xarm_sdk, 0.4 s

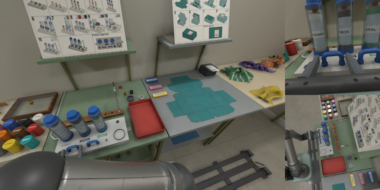R 291 396 56, 100 2 1, 2 -100 0, 63. Base. Camera 12 127 603, 70 -20 -69, -28 -96 0
arm.set_servo_cartesian([290.5, 395.7, 55.8, -38.1, -89.6, -140.6])
arm.set_gripper_position(490)
base.move(0.0, 0.0, 0.0)

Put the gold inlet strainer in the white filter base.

arm.set_servo_cartesian([267.1, 390.8, 82.5, -139.3, -89.2, -39.4])
base.move(0.0, 0.1, 0.0)
